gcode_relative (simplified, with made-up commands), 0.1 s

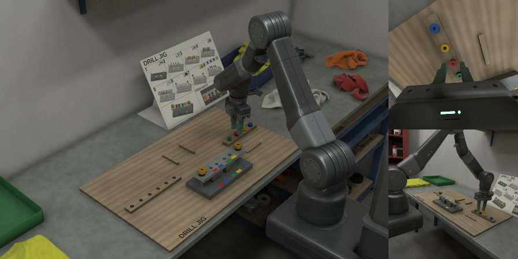R 558 -219 58, 0 0 -100, -94 33 0, 33. Base. Camera -458 1136 1163, 56 -62 -55, -74 -68 0

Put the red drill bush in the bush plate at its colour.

G91 G1 X-0.3 Y-0.3 Z-5.3
